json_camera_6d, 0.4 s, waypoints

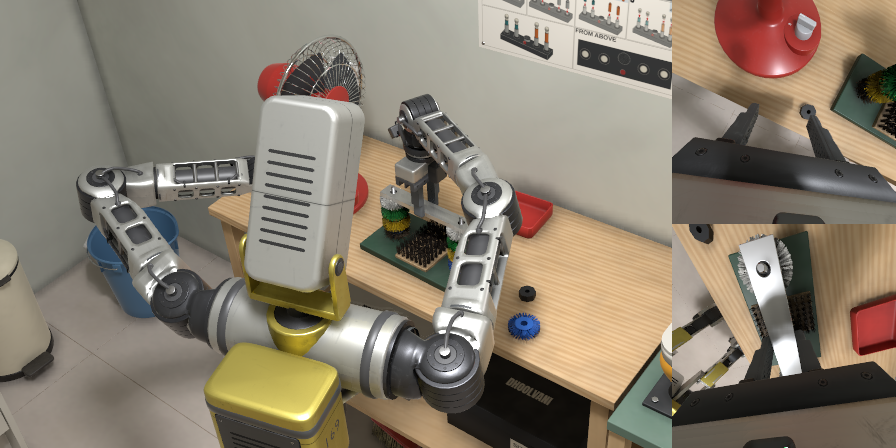R 176 -37 1821, 11 78 61, 69 -51 52, 31. L -69 -12 1901, 31 38 87, 90 19 -40, 68. Base. Camera 1247, -11 -78 -62
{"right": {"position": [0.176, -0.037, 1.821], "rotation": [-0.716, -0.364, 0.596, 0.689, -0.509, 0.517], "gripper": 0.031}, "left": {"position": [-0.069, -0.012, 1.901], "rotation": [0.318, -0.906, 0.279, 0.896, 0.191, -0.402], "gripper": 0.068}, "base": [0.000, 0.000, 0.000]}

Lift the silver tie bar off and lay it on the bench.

{"right": {"position": [0.175, -0.041, 1.818], "rotation": [-0.716, -0.364, 0.596, 0.689, -0.508, 0.517], "gripper": 0.000}, "left": {"position": [-0.058, -0.011, 1.897], "rotation": [0.309, -0.907, 0.285, 0.901, 0.184, -0.392], "gripper": 0.068}, "base": [0.000, 0.000, 0.000]}
